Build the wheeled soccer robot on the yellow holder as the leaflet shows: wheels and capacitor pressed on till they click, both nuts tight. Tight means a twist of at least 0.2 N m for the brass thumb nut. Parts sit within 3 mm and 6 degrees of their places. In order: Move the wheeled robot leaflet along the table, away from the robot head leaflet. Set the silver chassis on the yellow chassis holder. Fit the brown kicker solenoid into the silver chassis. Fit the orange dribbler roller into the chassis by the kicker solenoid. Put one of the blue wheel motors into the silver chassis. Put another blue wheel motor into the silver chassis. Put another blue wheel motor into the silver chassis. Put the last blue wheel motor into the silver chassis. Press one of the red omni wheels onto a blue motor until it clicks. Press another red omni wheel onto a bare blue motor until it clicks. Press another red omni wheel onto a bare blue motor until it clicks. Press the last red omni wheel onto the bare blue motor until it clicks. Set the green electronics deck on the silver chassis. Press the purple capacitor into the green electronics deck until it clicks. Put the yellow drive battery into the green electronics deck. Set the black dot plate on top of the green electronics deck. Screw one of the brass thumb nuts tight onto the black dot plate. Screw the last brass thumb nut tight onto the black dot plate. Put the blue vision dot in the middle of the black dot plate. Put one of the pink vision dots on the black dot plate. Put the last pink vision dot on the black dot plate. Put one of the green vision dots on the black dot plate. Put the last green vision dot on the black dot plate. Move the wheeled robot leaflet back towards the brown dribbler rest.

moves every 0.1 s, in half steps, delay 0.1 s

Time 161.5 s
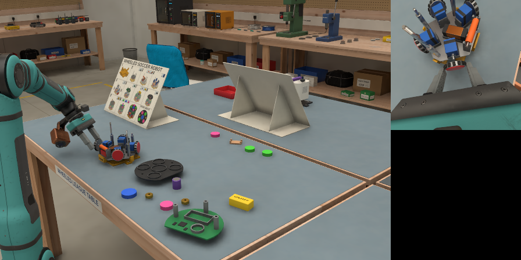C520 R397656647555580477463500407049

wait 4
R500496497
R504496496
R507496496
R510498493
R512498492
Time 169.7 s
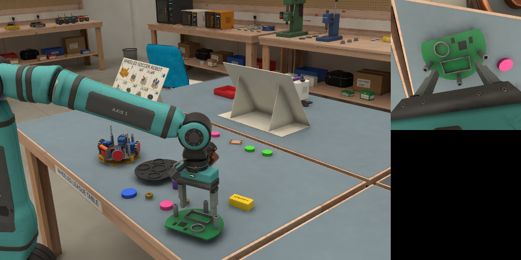C520 R496653510500600500415500552086

R497528500
hold
hold
R497498500500500500460
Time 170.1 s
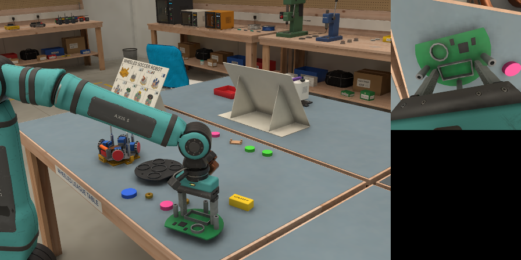C520 R496659510500600500415500552086

R497498500500500500460
R499498501500500500460
R499498501500500500490
R499498501500500500490
R497498500500500500490
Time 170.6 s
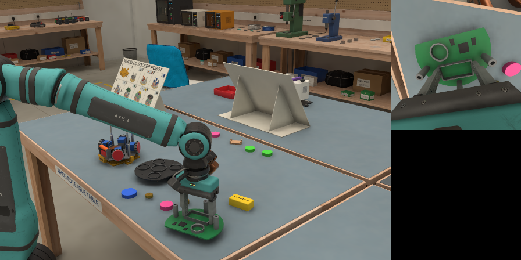C520 R496659510500600500415500552075

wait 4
R497472503
R492446510500502500500
R477420540500504500500
R455412576500506500500
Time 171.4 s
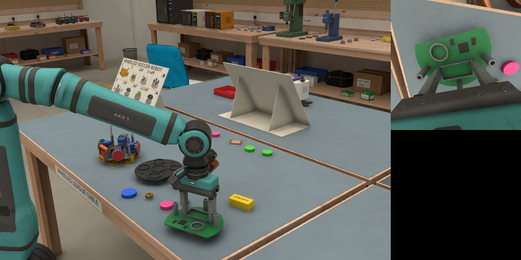C520 R496656510500600500415500552075

R435426610500508500500
R422444631500510500500
R417460640501510499500
R415466645503510500500
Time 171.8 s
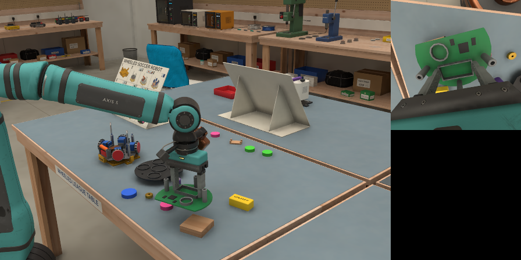C520 R488644525500600499417500556075

R414468646503510500500
R414468646501512501500
R414470646501512501500
R414470646503512500500
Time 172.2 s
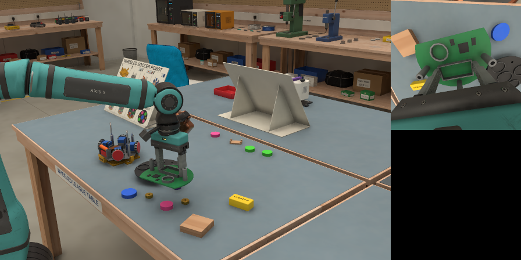C520 R475639549500600499421501561075

R415470647503512500500
R414468646503512500500
R414468646501512501500
R414468646501512501500
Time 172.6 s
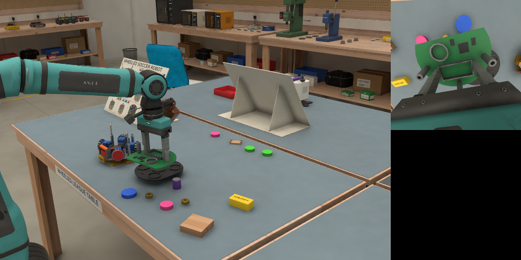C520 R462634573501600499425501566075

R414470646501512501500
R415470647503512500500
R415470647503512500500
R415470647501512501500
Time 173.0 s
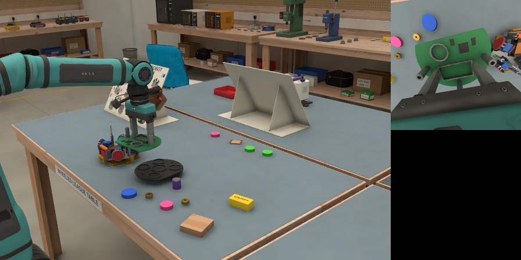C520 R449629596501600499430501571075

R414468646501512501500
R414470646501510501500
R417476643501510501500
R421486634501508501500
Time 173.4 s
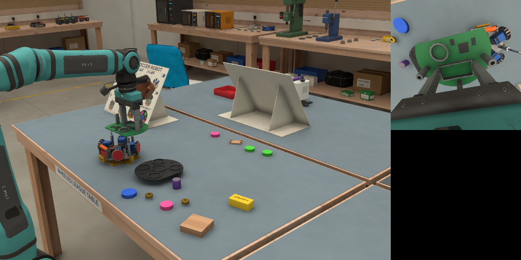C520 R436625620501600499435501576075

R438506607501508501500
R455524573
R476532538
R489528518
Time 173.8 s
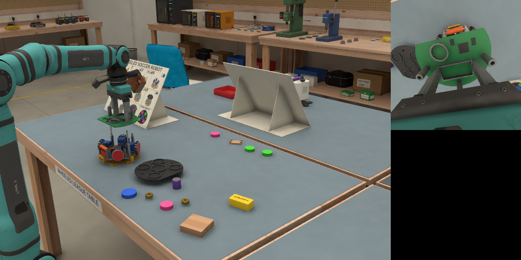C520 R425625640500600499438501578075

R496518504
hold
hold
hold
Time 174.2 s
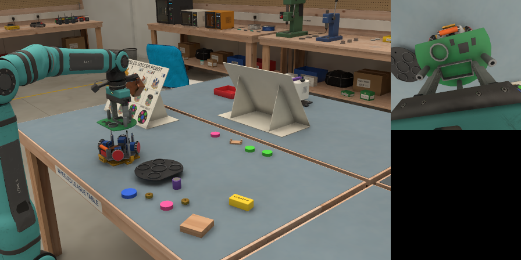C520 R424629642500600500438500579075

hold
hold
hold
R502498496
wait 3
R500496497
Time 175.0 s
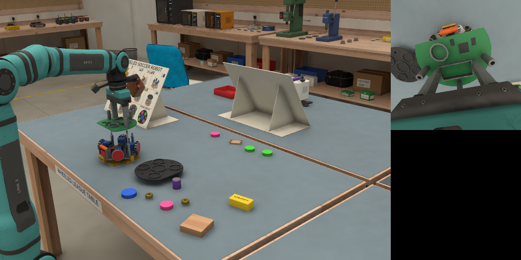C520 R424629642500600500438500579075

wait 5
R499498496
R499500496503500500500
R500504494
R500508497
R500510497
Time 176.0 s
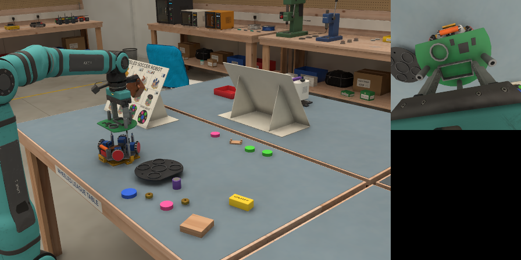C520 R424630641500600501438500579075

R500512497
R500512497
R497512497
R497512497
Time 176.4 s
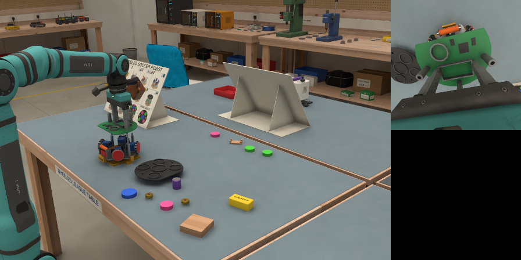C520 R424632641500600501438500579075

R497512497
R500512497
R499512499
R500514497
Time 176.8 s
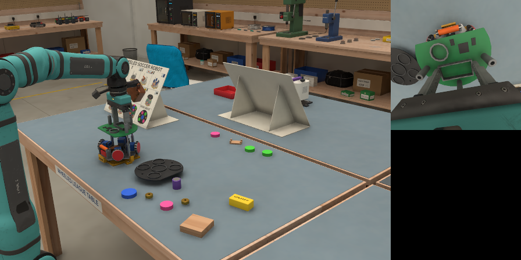C520 R424635641500600501438499578075

R499512499
R499512496
R497512497
R499512496
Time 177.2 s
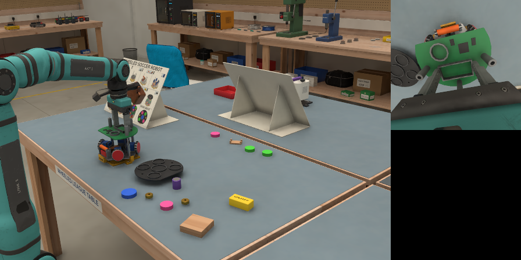C520 R424637641500600501438500578075

R499512499
R499512499
R499512499
R497512497
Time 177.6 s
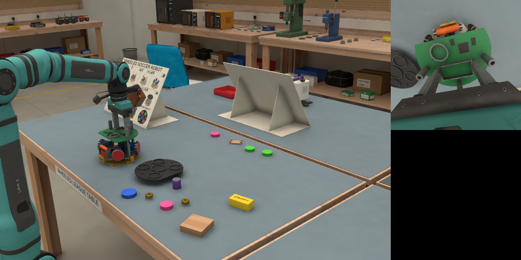C520 R424640641500600501438500578075

R499512496
R499512496
R497512497
R497512497
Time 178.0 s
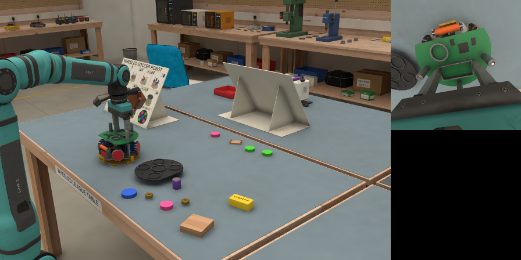C520 R424642641500600501438499578075

R497512497
R499512499
hold
hold
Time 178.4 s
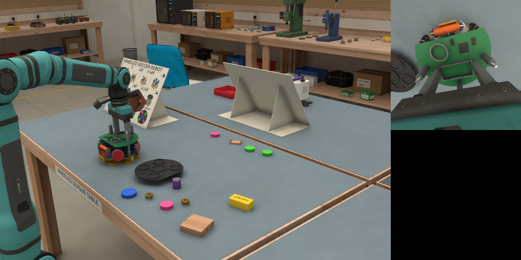C520 R424645641500600501438500579075

hold
R500496497500500500500
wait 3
R499498499500500500510
R499498499500500500508
hold
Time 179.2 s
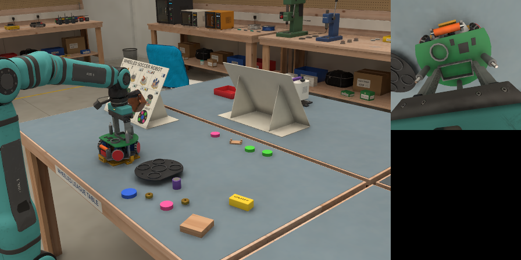C520 R424645641500600500438500579085

hold
R500494497
R500476497
R500452497
R499412496
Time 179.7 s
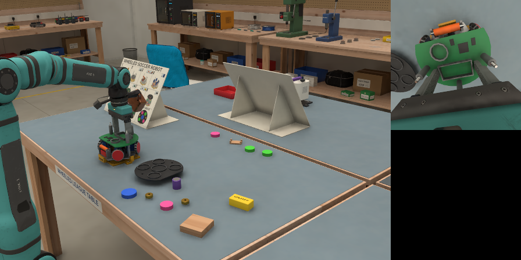C520 R424644641500600500438500579083

R505382490
R529392460501496501500
R557426423500494500500
R583474392500492500500
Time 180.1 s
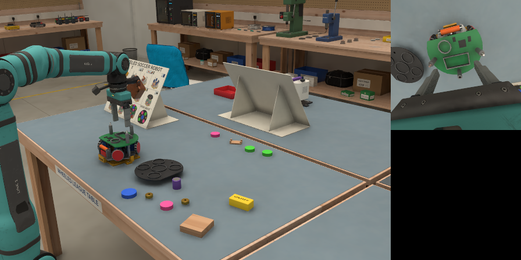C520 R425628640500600500438500578083

R594506377500492500500
R598528373500492500500
R598536370500492500469
R598538370499490499500
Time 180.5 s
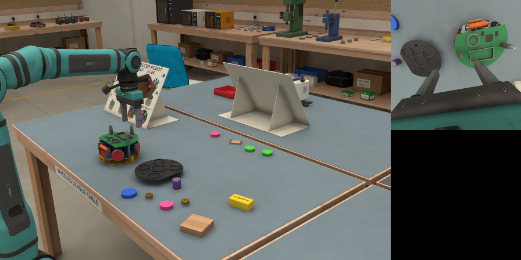C520 R439627622499600501434499575083

R598540370499490499500
R600540372499490499500
R600540372499490499500
R600540372499490499500
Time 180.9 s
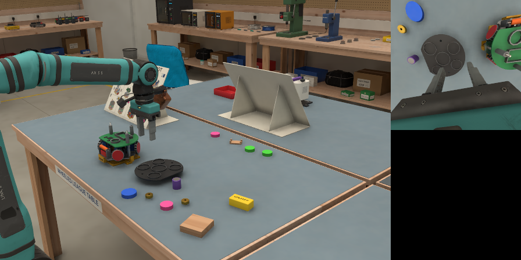C520 R455633601499600501430498572052

R597540372497490497500
R591546380497492497500
R583554392499492499500
R562556419499494499500
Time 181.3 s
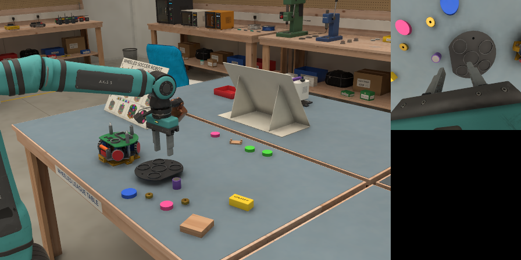C520 R470640581499600501427498568052

R541552447
R518538473
hold
hold
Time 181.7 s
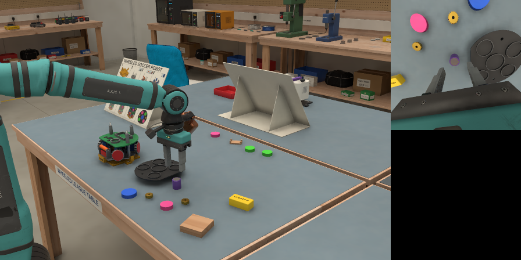C520 R478648570499600501425499566052

hold
hold
R499498499
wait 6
R497498500
hold
hold
hold
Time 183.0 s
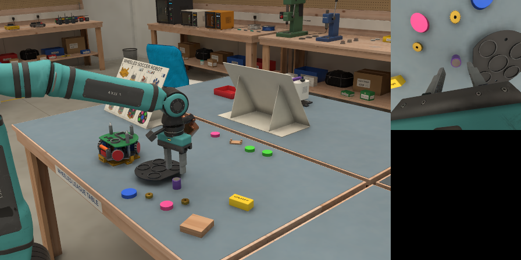C520 R479649570500600501425499566052

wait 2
R499516501500498500500
R499536501
R499554501499498499500
R497558500
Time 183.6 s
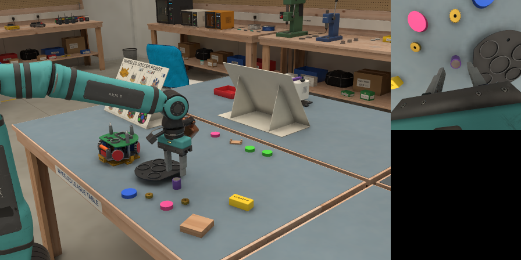C520 R479653570500600501424499565052

R497550500
R496538498
R497522500500500500500
hold
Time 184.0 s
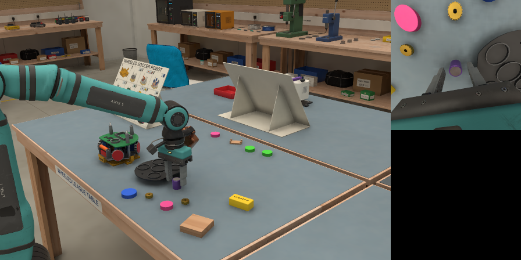C520 R479661570500600500424500565052

hold
R499500499500500500460
R499498499500500500460
R499498499500500500460
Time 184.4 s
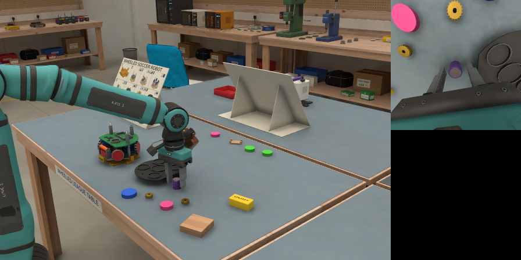C520 R478662570500600500424500565038

R500498500500500500471
hold
hold
R497472500
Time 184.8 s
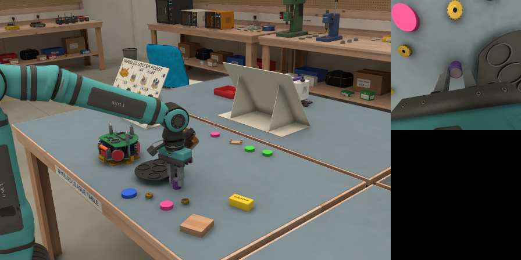C520 R479662570500600500424500565028

R497440500
R497394500
R497358500
R490338507
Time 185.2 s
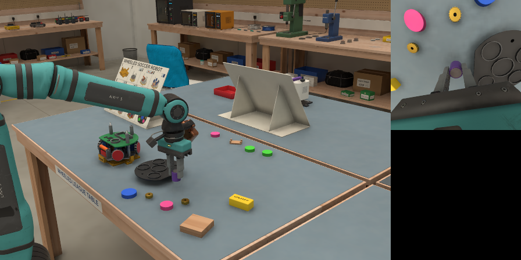C520 R479652570500600500424500565028

R478336520
R447360548500498500500
R418392577
R393434600500496500500
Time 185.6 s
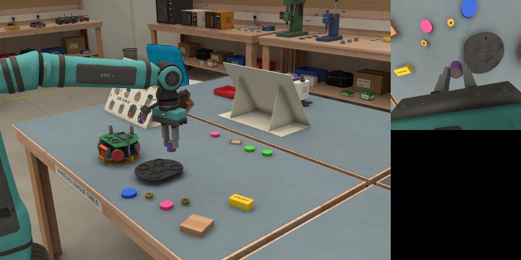C520 R474627575500600500424500565028

R381466613
R374488620501496501500
R371498623501496501500
R371500623501494501500
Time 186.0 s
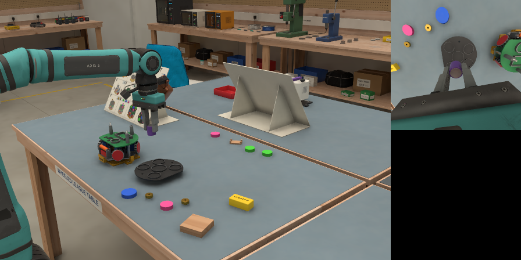C520 R456621593501600499423501563028

R370500621
R370502621503494503500
R373510619
R383534612503496503500
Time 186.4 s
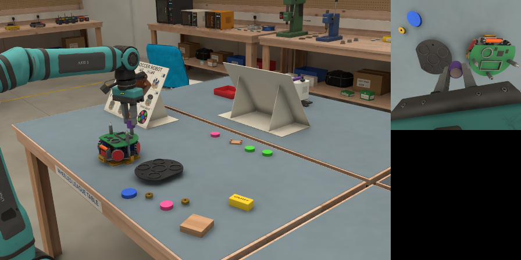C520 R436621613501600499421501561028

R398560598
R426578570501498501500
R453578540
R477564516
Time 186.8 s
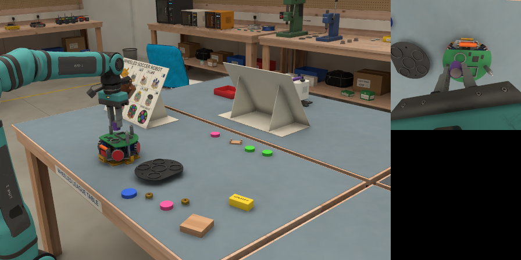C520 R421630628500600499420501560028

R490546504
R497526500
hold
hold
